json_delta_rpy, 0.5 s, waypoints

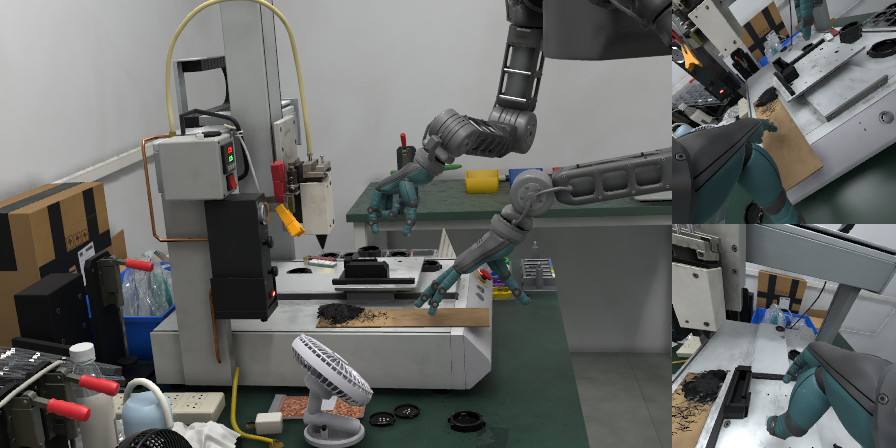R 426 21 238, 20 29 -94, 82 -57 0, 34, tips 15 13 124, 15 80 125, 6 44 74, -10 40 66. L 302 235 139, -7 2 -100, -96 25 8, 96, tips 16 29 116, 24 -131 109, 4 -153 102, -15 -130 111. Base. Camera 617 1533 629, -5 -97 -24, -99 7 -7

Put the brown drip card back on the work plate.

{"right": {"position": {"x": -1.0, "y": 0.3, "z": -0.3}, "thumb": {"thumb_x": 0.2, "thumb_y": -0.3, "thumb_z": 0.3}, "index": {"index_x": 0.5, "index_y": 0.2, "index_z": -0.6}, "middle": {"middle_x": 0.0, "middle_y": 0.1, "middle_z": 0.0}, "ring": {"ring_x": 0.0, "ring_y": 0.0, "ring_z": -0.7}}, "left": {"position": {"x": -0.1, "y": -0.7, "z": -23.0}, "rotation": {"roll": 0.0, "pitch": 0.5, "yaw": 0.0}, "thumb": {"thumb_x": -0.1, "thumb_y": 0.4, "thumb_z": -0.2}, "index": {"index_x": 0.0, "index_y": -0.1, "index_z": -0.3}, "ring": {"ring_x": 0.9, "ring_y": 0.5, "ring_z": -0.4}}}
